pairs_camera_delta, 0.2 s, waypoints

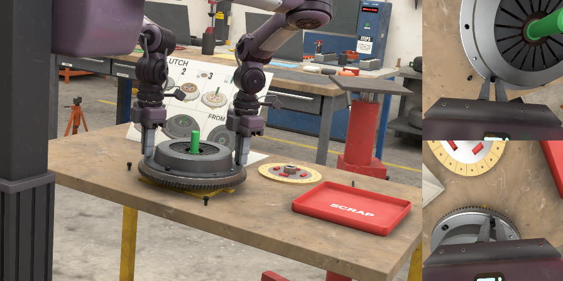R 77 46 1577, -9 97 25, 48 26 -84, 11. L -165 26 1571, -8 97 25, 48 25 -84, 10. Base. Camera 1296, 9 -97 -24

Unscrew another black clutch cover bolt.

R: position x=+0 y=+0 z=+0 rotation rx=+1.0 ry=-11.1 rz=-2.7 grip=+9 | L: position x=+0 y=+1 z=+0 rotation rx=+1.0 ry=-11.1 rz=-2.7 grip=+10 | base forward=+0 left=+0 turn_left=+0.0
